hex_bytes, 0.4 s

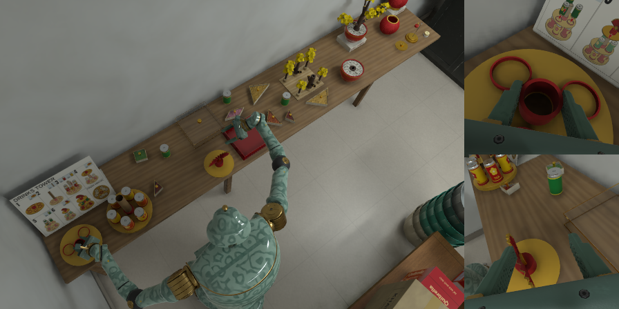R 27 1748 919, -81 54 -23, -27 1 96, 70. L -728 1881 347, -76 56 32, 39 1 92, 51. Base. Camera 1942, 3 91 42, 100 -4 0

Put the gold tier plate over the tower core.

8008008008008008005E1B4797F4F87A97FF81E981800800800
